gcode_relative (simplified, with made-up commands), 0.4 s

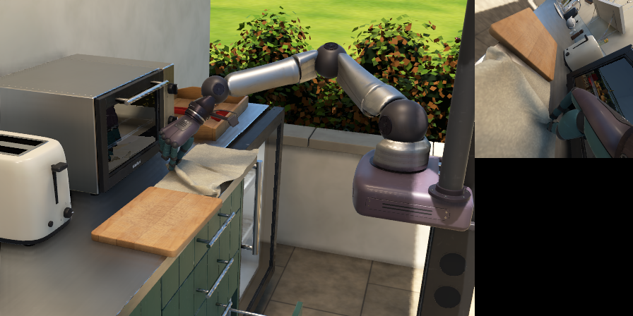R 642 67 941, 30 -2 -95, 30 95 7, 0, tips 12 36 125, 17 49 125, 6 44 64, -9 41 58, -21 40 53. Camera 30 1467 1535, 27 -90 -35, -95 -30 3

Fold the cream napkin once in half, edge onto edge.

G91 G1 X-3.4 Y1.5 Z28.2 A9.5 B-2.9 C2.2 S0.0
M100 (middle) 0.0 0.5 -0.9
M100 (ring) -0.7 2.2 -2.2
M100 (little) -0.5 1.1 -0.9
